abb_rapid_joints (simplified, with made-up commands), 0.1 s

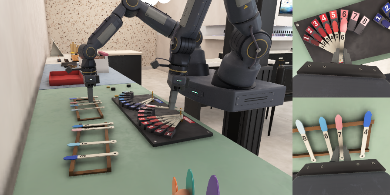R joints 5 59 1 76 -28 48 17, 571 -221 26, 0 0 -100, -3 -100 0, 12. L joints -16 35 -2 137 -73 19 66, 321 124 73, 12 -4 -99, -33 -94 0, 12. Torso joints 532. Base. Camera 701 832 330, -35 -90 -27, -93 36 1
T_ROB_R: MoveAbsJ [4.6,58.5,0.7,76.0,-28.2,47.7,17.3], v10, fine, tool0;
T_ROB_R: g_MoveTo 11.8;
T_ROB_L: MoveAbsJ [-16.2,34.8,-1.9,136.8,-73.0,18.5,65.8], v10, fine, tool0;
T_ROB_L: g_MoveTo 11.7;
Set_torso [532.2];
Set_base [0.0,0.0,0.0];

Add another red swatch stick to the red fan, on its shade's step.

T_ROB_R: g_MoveTo 0.0;
T_ROB_L: MoveAbsJ [-16.0,34.9,-1.5,136.6,-72.2,18.9,65.3], v20, fine, tool0;
T_ROB_L: g_MoveTo 0.0;
Set_base [0.0,-0.1,0.0];
